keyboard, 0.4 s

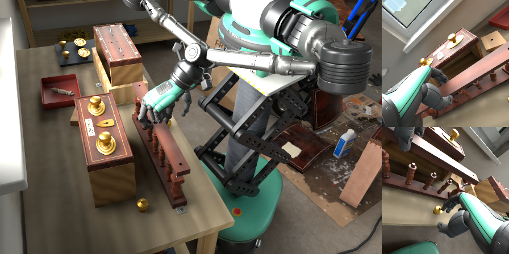R -10 711 897, 0 100 -1, -100 0 2, 33, tips 15 23 124, 24 70 125, 6 72 125, -10 40 66, -21 39 59. L -57 619 737, -1 100 0, 92 1 39, 29, tips 15 -24 124, 24 -68 125, 7 -68 125, -10 -43 56, -22 -42 51. Camera 773, 4 65 76, 100 -6 0

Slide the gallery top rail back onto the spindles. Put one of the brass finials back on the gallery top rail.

R> z3 thumb 0 -7 1 index 1 4 0 middle 0 2 1 ring 0 0 2 little 0 0 3 L> a5 f6 w11 x15
